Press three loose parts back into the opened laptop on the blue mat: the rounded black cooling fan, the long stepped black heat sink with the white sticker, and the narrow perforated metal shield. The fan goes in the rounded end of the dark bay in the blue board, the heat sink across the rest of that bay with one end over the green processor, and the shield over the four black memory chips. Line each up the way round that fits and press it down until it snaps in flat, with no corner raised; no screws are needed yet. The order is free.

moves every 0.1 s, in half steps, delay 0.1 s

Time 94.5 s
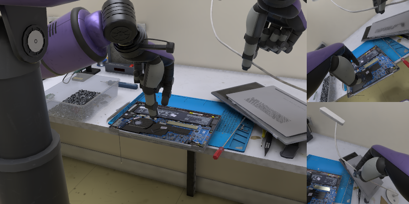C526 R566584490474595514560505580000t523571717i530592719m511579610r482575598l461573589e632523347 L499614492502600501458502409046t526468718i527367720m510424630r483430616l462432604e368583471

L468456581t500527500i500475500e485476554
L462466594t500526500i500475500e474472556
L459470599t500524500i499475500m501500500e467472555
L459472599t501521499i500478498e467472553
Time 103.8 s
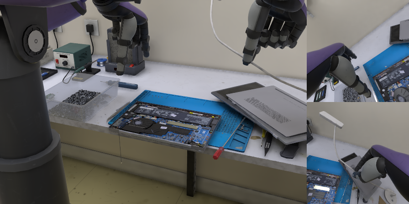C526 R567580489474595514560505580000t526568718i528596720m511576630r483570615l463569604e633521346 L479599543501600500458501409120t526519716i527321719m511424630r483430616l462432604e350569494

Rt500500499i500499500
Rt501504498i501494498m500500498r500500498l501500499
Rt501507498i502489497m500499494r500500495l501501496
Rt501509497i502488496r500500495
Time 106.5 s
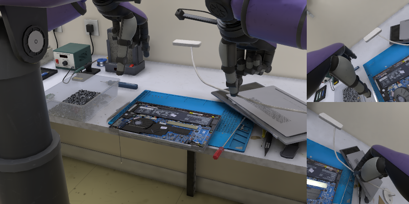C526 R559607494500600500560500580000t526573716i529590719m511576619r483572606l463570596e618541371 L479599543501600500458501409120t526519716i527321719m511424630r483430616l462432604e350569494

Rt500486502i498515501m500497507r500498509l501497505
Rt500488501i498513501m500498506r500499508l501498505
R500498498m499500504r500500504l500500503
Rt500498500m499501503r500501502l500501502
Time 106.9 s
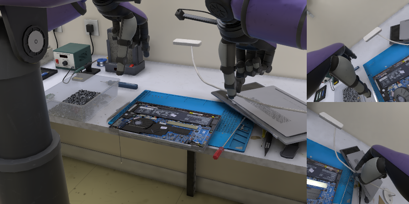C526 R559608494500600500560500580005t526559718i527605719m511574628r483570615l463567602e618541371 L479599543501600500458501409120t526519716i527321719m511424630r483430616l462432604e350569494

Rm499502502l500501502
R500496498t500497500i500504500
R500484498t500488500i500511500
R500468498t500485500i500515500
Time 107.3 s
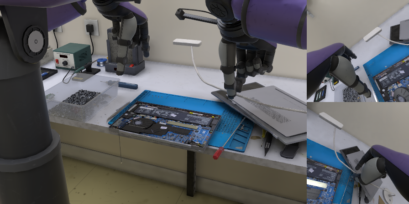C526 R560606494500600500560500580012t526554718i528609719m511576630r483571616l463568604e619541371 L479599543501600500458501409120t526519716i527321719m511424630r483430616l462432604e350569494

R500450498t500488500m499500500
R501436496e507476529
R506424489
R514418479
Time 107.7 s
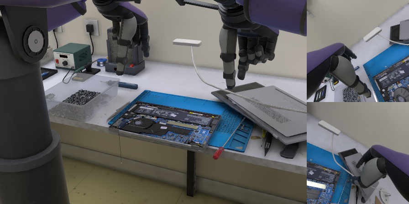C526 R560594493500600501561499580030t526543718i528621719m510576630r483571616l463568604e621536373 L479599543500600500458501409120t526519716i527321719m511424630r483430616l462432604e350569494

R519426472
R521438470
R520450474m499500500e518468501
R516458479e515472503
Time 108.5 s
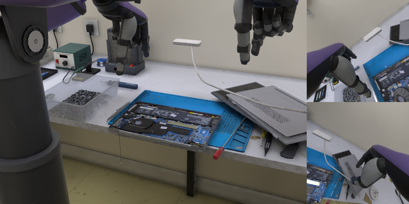C526 R566575485499600501560499580030t526542718i529621720m509577630r483571616l463568604e628526368 L479599543501600500458501409120t526519716i527321719m511424630r483430616l462432604e350569494

Rm499500500
R500498498i501500500
hold
Ri501501500m499500500
hold
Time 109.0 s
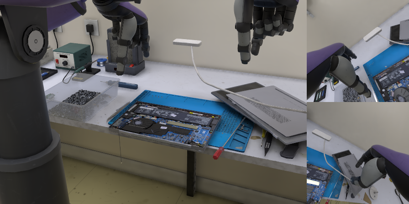C526 R567575485500600500560500580030t526542718i531621720m508577630r483571616l463568604e628526369 L479599543501600500458501409120t526519716i527321719m511424630r483430616l462432604e350569494

hold
hold
Ri501500500
hold
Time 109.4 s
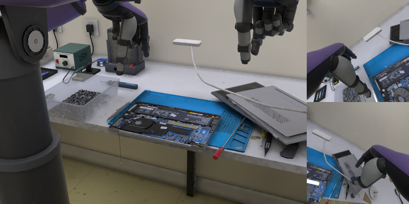C526 R567575485500600500560500580031t526542718i532622720m507577630r483571616l463568604e628526369 L479599543501600500458501409120t526519716i527321719m511424630r483430616l462432604e350569494

hold
hold
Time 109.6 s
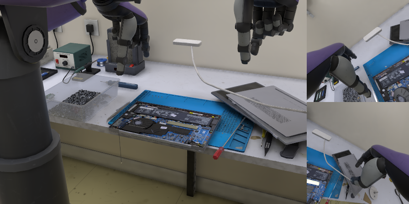C526 R567575485500600500560500580031t526542718i533622720m507577630r483571616l463568604e628526369 L479599543501600500458501409120t526519716i527321719m511424630r483430616l462432604e350569494

Ri499500500
hold
hold
hold
hold
hold
hold
hold
Rm499500500
hold
hold
hold
Ri501500500
hold
hold
hold
hold
hold
Rm499500500
hold
hold
hold
hold
hold
hold
hold
Rm499500500
hold
hold
Ri501500500
Rm499500500
hold
hold
Rm499500500
hold
hold
hold
Rm499500500
hold
hold
Ri500500499
hold
hold
Ri500500501
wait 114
done
